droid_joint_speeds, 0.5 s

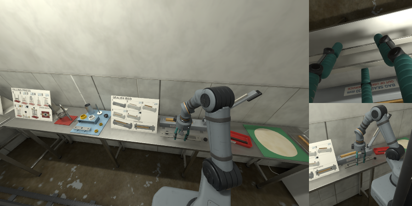R joints 22 -41 27 120 -10 38 -20, 507 44 74, 0 0 -100, -49 87 0, 68. Torso joints 731. Camera 25 180 776, 77 10 -63, 13 -99 0

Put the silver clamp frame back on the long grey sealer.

[-0.21, 0.45, 0.38, -1.14, -0.27, 0.91, -0.51, 0.51, 0.000]
